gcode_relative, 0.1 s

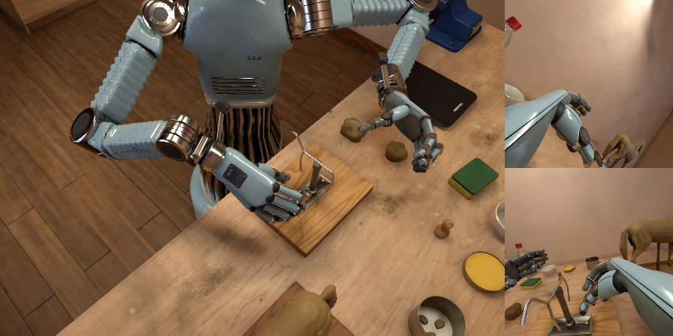R 517 121 121, -46 61 -64, 80 60 0, 30, tips 16 66 127, 25 112 127, 6 112 127, -11 113 122, -27 116 106. L 452 316 180, 61 -80 0, -77 -58 -26, 108, tips 16 -23 126, 25 -155 127, 7 -155 127, -11 -156 122, -28 -156 103. Camera 959 42 814, -57 0 -82, 0 100 0

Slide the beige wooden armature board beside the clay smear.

T1 G91 G1 X-1.4 Y2.2 Z-1.7 A0.0 B0.0 C0.0 S30.0
